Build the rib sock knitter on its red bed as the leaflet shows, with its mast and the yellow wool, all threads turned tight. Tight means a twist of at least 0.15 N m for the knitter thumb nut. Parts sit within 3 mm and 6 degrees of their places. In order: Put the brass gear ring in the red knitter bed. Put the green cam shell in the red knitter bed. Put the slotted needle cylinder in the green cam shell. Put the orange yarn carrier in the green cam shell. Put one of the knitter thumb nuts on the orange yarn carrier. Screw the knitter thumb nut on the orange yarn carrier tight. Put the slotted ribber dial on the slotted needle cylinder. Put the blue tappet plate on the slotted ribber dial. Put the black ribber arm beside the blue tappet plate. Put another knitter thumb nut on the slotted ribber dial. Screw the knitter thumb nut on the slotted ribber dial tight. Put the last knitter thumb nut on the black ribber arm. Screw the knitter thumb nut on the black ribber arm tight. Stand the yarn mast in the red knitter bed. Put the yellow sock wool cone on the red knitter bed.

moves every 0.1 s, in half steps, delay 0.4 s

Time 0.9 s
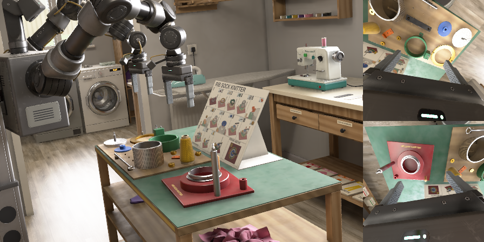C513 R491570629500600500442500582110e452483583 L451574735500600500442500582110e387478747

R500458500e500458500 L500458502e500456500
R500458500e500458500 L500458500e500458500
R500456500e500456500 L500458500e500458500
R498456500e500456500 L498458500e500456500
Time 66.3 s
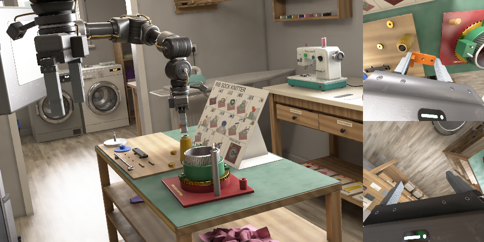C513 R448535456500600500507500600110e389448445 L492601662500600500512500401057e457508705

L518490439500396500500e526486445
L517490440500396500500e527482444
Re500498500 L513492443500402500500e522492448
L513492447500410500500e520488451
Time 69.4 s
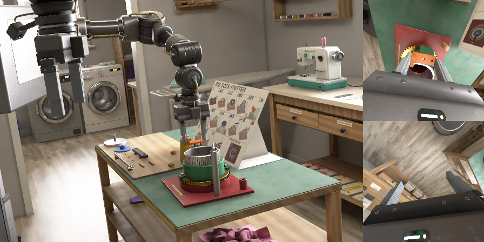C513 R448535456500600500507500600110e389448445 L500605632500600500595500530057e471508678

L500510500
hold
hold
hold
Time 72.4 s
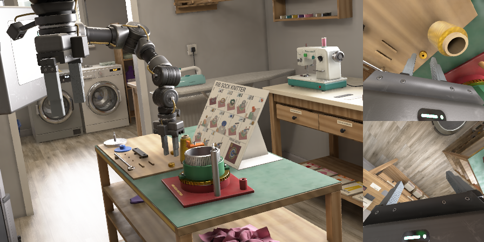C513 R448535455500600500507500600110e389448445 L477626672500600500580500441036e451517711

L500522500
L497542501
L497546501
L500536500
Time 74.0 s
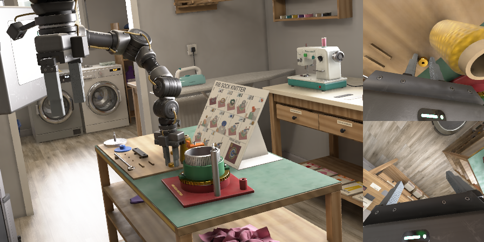C513 R448535456500600500507500600110e389448445 L477636672500600500581500441024e452523708

hold
L501470498
L506440490500496500500
L522424464500490500500e518454490
L537422438500484500500e534458467
L546422423500480500500e544456450
L549422418500476500500
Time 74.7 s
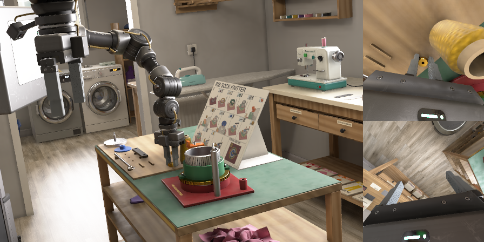C513 R448535456500600500507500600110e389448445 L477634672500600500581500441023e452522709

L548422419502476501500
L547422421501478503500
L549422422500478500500
L547430426500478500500
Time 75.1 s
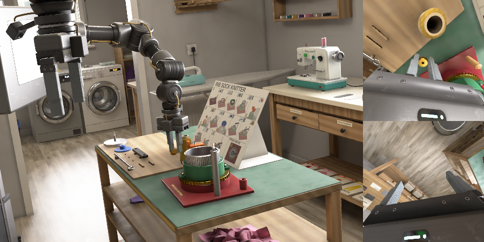C513 R448535456500600500507500600110e389448445 L483618661501600500586499450023e457513704

L538456437500482500500
L531482449500486500500
L517506471500492500500
L508514486
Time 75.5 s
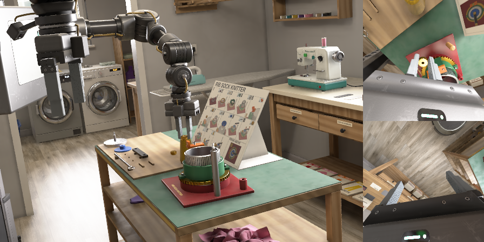C513 R448535456500600500507500600110e389448445 L493602645500600500594500465023e465505691

L501514498
L499510502498500499500
hold
hold
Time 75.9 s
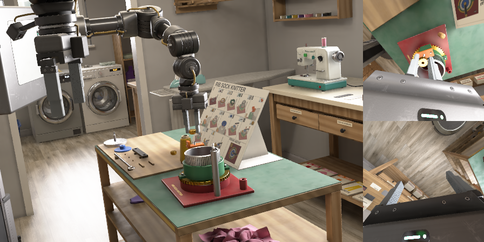C513 R448535455500600500507500600110e389448445 L500597634500600501597500474023e470503680

hold
hold
hold
hold
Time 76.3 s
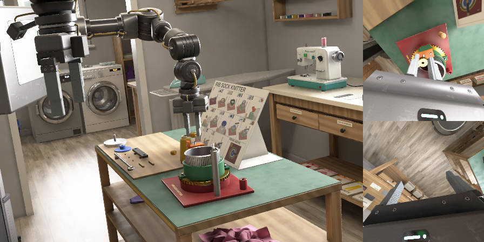C513 R448535456500600500507500600110e389448445 L500599634500600500597500475023e470505680

hold
L503506499
L503514499
L503518499
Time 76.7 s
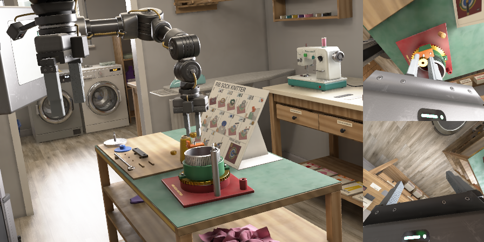C513 R448535455500600500507500600110e389448445 L500599634500600500597500475023e470505680

L500518500
L500516500
L500514500
L500514500
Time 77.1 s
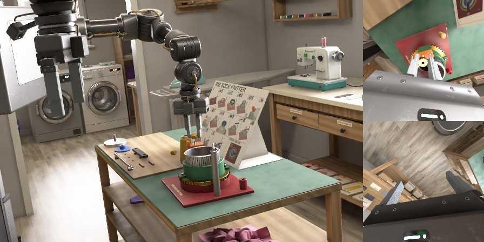C513 R448535455500600500507500600110e389448445 L500601634500600500597500475023e470506680

L500514500
L500510500
hold
hold
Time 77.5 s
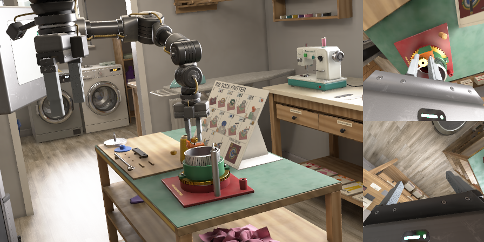C513 R448535456500600500507500600110e389448445 L500604634500600500597500475023e470508679

L503504499500546500500e506486490
L504502498500592500500
L505502496500618500500
L505502496500620500500
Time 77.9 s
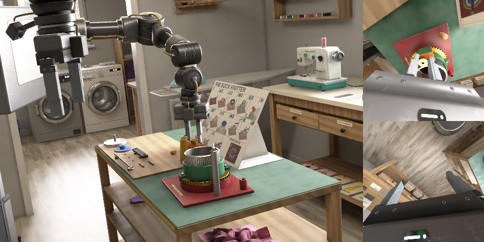C513 R448535456500600500507500600110e389448445 L500605634500600500597500475023e470509679

L503502495500620500500e505474480
L503502495500618500500
L501502494500618500500
L500504496500610500510e503492488
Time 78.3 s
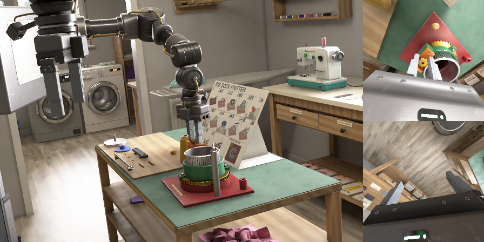C513 R448535455500600500507500600110e389448445 L501605633500600500564500423023e471505677

L499504497500572500506
L501504498500528500500
hold
L500498500500494500500
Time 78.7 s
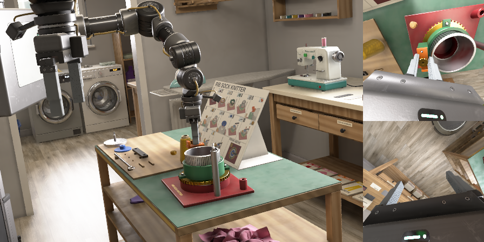C513 R448535455500600500507500600110e388449445 L501605632500600500486500401023e472500673

L499496502500462500500
L500494504500428500500
L500496507500410500500
L500498507500406500500
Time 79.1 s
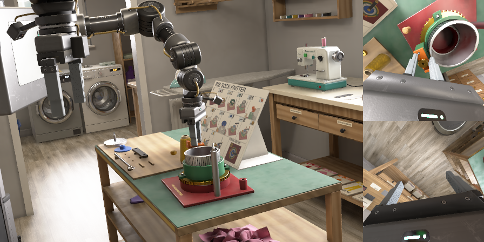C513 R448535456500600500507500600110e388448445 L501606632500600500465500406029e472500672

L497502505500406500500
L498500503500406500500
L496500502500406500500
L498500503500412500470
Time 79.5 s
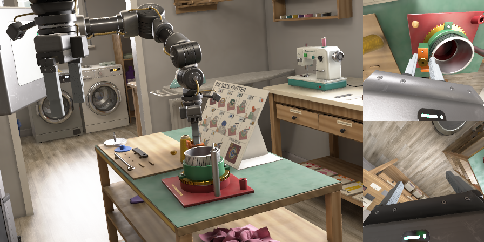C513 R448535455500600500507500600110e388448445 L501605633500600500513500401029e472502675

L496500502502442501500
L499500502
L500500500500496500500
L500500500500506500500
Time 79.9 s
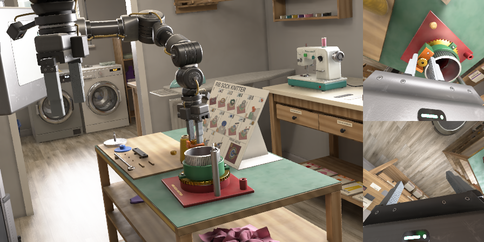C513 R448535455500600500507500600110e388448445 L501605633500600500572500431029e471507678

L503500499500538500500e501486494
L504502498500572500500
L504502498500590500500
L502502497500594500500
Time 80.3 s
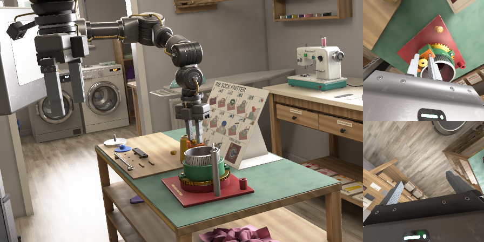C513 R448535456500600500507500600110e388448445 L501605634500600500583500444023e470509679

L502502497500594500500
L500502496500594500500e507476485
L500500496500594500500
L500500496500588500510
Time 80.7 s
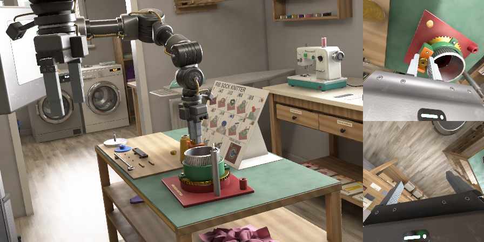C513 R448535455500600500507500600110e389448445 L501605633500600500546500411023e471506677

L499500497500558500506
hold
hold
L502500501500492500500
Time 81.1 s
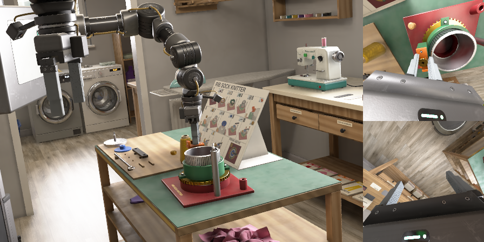C513 R448535456500600500507500600110e389448445 L501605632500600500482500402023e472502674

L501498503500456500500
L500498504500416500500
L499500506500394500500
L499500506500390500500e498522515
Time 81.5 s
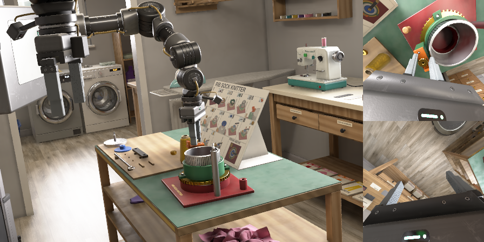C513 R448535456500600500507500600110e389448445 L501605632500600500465500406029e472501673

L499500506500390500500
L497500505500388500500
L495500504500388500500e498518511
L496500502500398500471
